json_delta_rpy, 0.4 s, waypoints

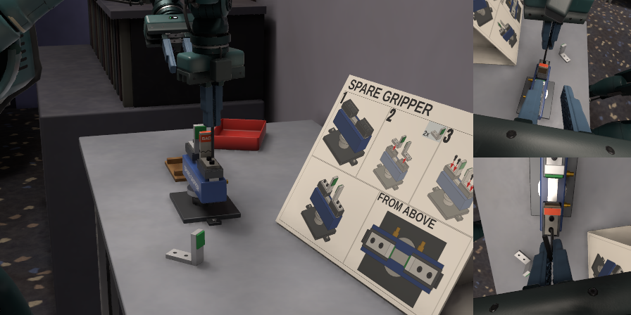R 454 14 195, 1 0 -100, 96 26 1, 5. L 435 173 264, 0 -81 -58, -100 1 0, 26. Base. Camera 144 -1207 541, 27 91 -31, 96 -28 0

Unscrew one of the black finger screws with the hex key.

{"right": {"position": {"x": -0.1, "y": 0.3, "z": -2.7}, "rotation": {"roll": 0.0, "pitch": 0.0, "yaw": 6.3}, "grip": 0.00}}
